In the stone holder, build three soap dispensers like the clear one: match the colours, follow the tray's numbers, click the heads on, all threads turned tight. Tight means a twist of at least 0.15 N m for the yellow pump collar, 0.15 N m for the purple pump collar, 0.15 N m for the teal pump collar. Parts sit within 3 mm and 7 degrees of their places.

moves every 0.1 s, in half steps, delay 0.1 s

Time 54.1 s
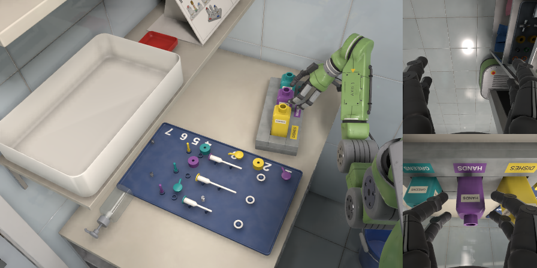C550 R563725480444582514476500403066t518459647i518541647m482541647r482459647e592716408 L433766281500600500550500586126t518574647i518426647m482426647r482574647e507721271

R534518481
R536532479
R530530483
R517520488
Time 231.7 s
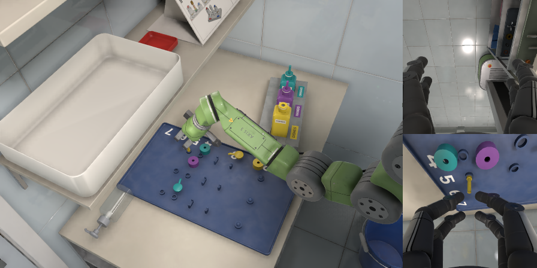C550 R469737448461587531438501422016t518484647i518516647m482516647r482484647e552696380 L433727281500600500551500586126t518574647i518426647m482426647r482574647e508682271

R502498500
hold
hold
hold
hold
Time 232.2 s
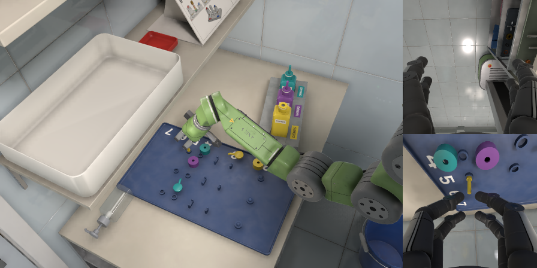C550 R469737448461586531438500422016t518484647i518516647m482516647r482484647e553697380 L433727281500600500551500586126t518574647i518426647m482426647r482574647e507682271

R504498500
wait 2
R502498500
hold
R500502500
R498506502
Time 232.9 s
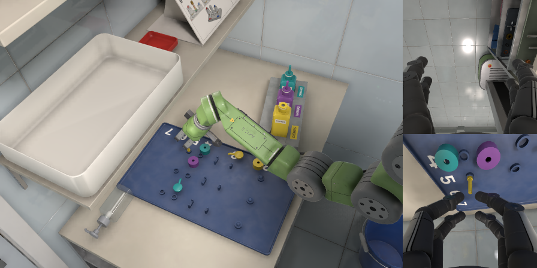C550 R469737448461586531438500422016t518484647i518516647m482516647r482484647e553697380 L433727281500600500551500586126t518574647i518426647m482426647r482574647e507682271

R493514505
R489524507
R489526509
R491520507
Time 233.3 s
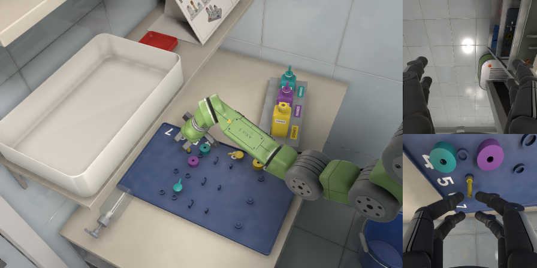C550 R467741450461587531438500422016t518484647i518516647m482516647r482484647e551697381 L433727281500600500551500586126t518574647i518426647m482426647r482574647e507682271

R496510504
R500502500
hold
Rt500503500i500497500m500497500r500503500
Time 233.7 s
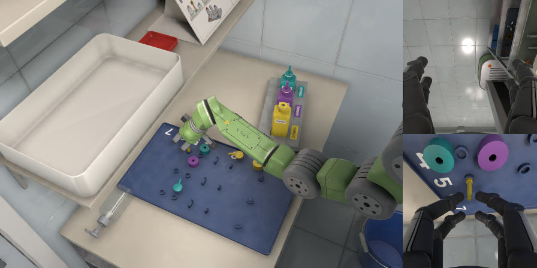C550 R466743450461586531438500422016t518484647i518516647m482516647r482484647e550697382 L433727281500600500551500586126t518574647i518426647m482426647r482574647e508682271

Rt500505500i500495500m500495500r500505500
Rt500505500i500495500m500495500r500505500
Rt500505500i500495500m500495500r500506500
Rt500505500i500495500m500495500r500506500
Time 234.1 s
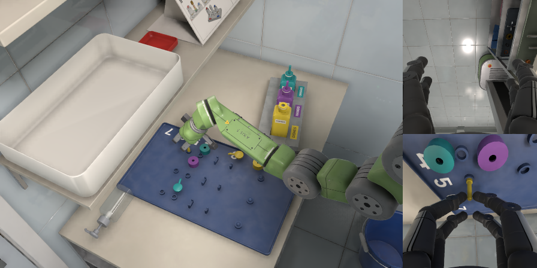C550 R466743450461586531438500422007t518489647i518512647m482512647r482489647e550697382 L433727281500600500551500586126t518574647i518426647m482426647r482574647e507682271

Rt500501500i500497500m500495500r500506500
Rt500499500i500500499m500495500r500505500
R502500498t500504498i500494497m500496498r500504498
Rt500506498i500493497m500496497r500504497
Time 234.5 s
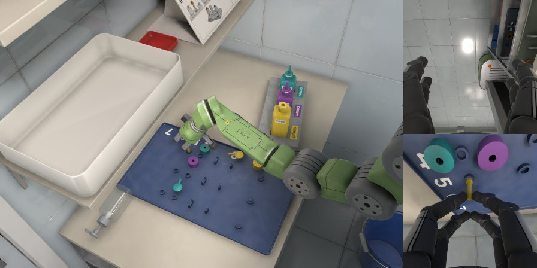C550 R466743450461586531438500422005t518489647i518511647m482507647r482494647e550697382 L433727281500600500551500586126t518574647i518426647m482426647r482574647e507682271

Rm500496497r500504497
hold
hold
R504486500
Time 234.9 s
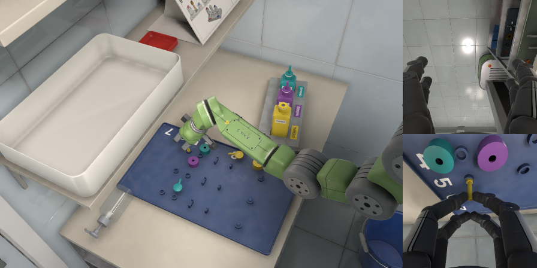C550 R466743450461586531438500422003t518491647i518510647m482507646r482494646e550697382 L433727281500600500551500586126t518574647i518426647m482426647r482574647e507682271

R506472501
R522452502500498500500
R544440504500494500500
R568434506500490500500
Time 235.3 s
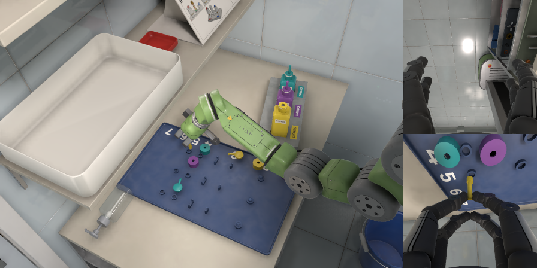C550 R469736451460586531439500421003t518491647i518510647m482507646r482494646e551696382 L433728281500600500551500586126t518574647i518426647m482426647r482574647e507682271

R585436510500488500500
R595440513498486498500
R599442513498486498500
R599444513500486498500
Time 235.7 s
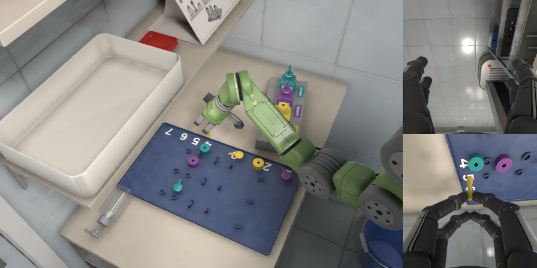C550 R487723453458587527446500416003t518491647i518510647m482507646r482494646e560696382 L433727281500600500550500586126t518574647i518426647m482426647r482574647e507682271

R597446511500484500500
R597446511500484500500
R599446511498486498500
R601446511498486498500
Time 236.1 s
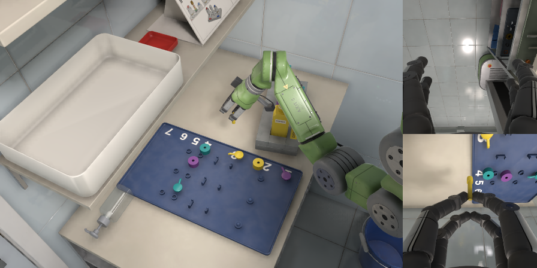C550 R507712455455586522456500410003t518491647i518510647m482507646r482494646e569694382 L433727281500600500550500586126t518574647i518426647m482426647r482574647e507682271

R601448513500486498500
R601452513500486498500
R601456511500486500500
R593470511500486500500
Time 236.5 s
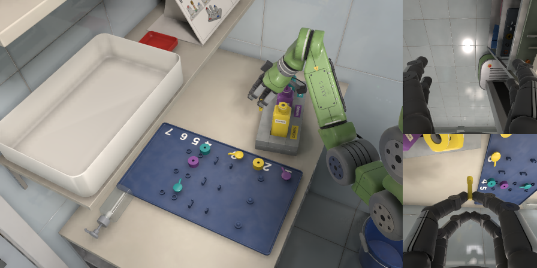C550 R528701458453587518465500406003t518491647i518510647m482507646r482494646e576689384 L433727281500600500550500586126t518574647i518426647m482426647r482574647e507682271

R581484509500488500500
R560496505498492498500
R540502504500494498500e512484499 Le498502500
R520502502
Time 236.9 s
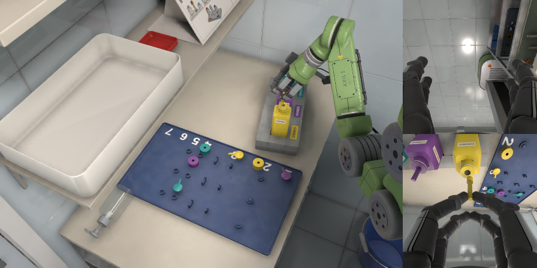C550 R543699459452587514472500404003t518491647i518510647m482507646r482494646e582685386 L433727281500600500550500586126t518574647i518426647m482426647r482574647e507682271

hold
hold
hold
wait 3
R500500496
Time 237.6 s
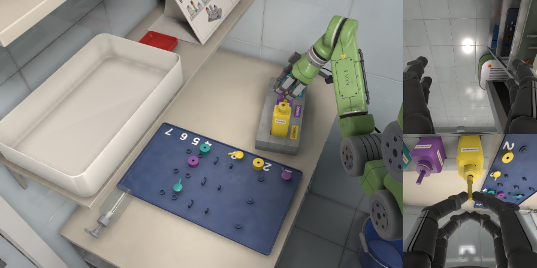C550 R545699460452587514473500404003t518491647i518510647m482507646r482494646e583683385 L433727281500600500551500586126t518574647i518426647m482426647r482574647e507682271

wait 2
R502498498
hold
R500500500
R496506502
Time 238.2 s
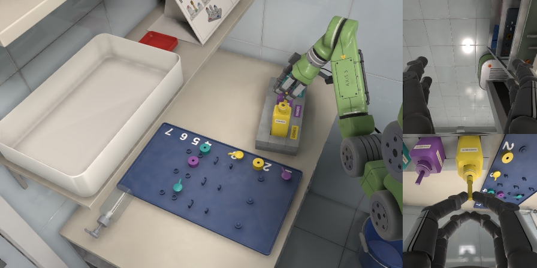C550 R544699460452587514473500404003t518491647i518510647m482507646r482494646e583684385 L433727281500600500551500586126t518574647i518426647m482426647r482574647e507682271

R494510501
R496510500
R500508498
hold
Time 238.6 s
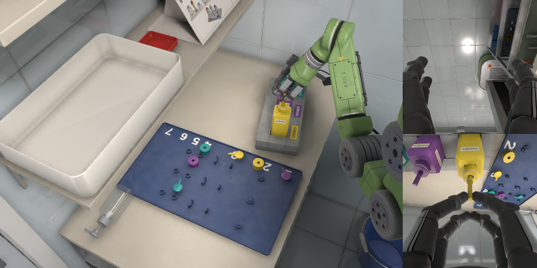C550 R543702460452587514473500404003t518491647i518510647m482507646r482494646e582685385 L433727281500600500551500586126t518574647i518426647m482426647r482574647e507682271

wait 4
Ri500496499m500497499r500503499
Rt500501500i500499500m500499500r500501500
Rt500499500i500501500m500501500r500499500
Rt500498500i500501500m500501500r500499500
